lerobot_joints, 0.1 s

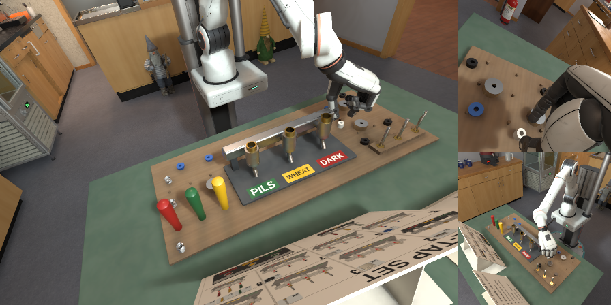R joints -11 22 105 35 53 -110, 590 233 66, 0 0 -100, 29 96 0, 13, tips 22 42 177, 23 91 178, 8 62 106, -14 57 94, -30 55 85. Torso joints 462. Base. Camera 1019 -262 518, -69 16 -70, 36 92 -14
{"j1.pos": -10.8, "j2.pos": 22.3, "j3.pos": 104.9, "j4.pos": 34.9, "j5.pos": 52.8, "j6.pos": -109.6, "grip.pos": 9, "thumb_x.pos": 21.6, "thumb_y.pos": 42.0, "thumb_z.pos": 176.6, "index_x.pos": 22.6, "index_y.pos": 90.5, "index_z.pos": 178.3, "middle_x.pos": 8.4, "middle_y.pos": 61.9, "middle_z.pos": 105.7, "ring_x.pos": -13.9, "ring_y.pos": 56.7, "ring_z.pos": 94.0, "little_x.pos": -30.3, "little_y.pos": 55.5, "little_z.pos": 84.9, "t1.pos": 462.3, "forward.pos": 0.0, "left.pos": 0.0, "turn_left.pos": 0.0}

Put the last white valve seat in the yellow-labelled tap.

{"j1.pos": -10.8, "j2.pos": 23.9, "j3.pos": 105.4, "j4.pos": 36.9, "j5.pos": 51.2, "j6.pos": -111.3, "grip.pos": 9, "thumb_x.pos": 21.5, "thumb_y.pos": 42.1, "thumb_z.pos": 176.6, "index_x.pos": 22.4, "index_y.pos": 90.7, "index_z.pos": 178.3, "middle_x.pos": 9.1, "middle_y.pos": 61.9, "middle_z.pos": 106.2, "ring_x.pos": -13.9, "ring_y.pos": 56.7, "ring_z.pos": 94.4, "little_x.pos": -29.5, "little_y.pos": 55.2, "little_z.pos": 84.6, "t1.pos": 462.2, "forward.pos": 0.0, "left.pos": 0.0, "turn_left.pos": 0.0}
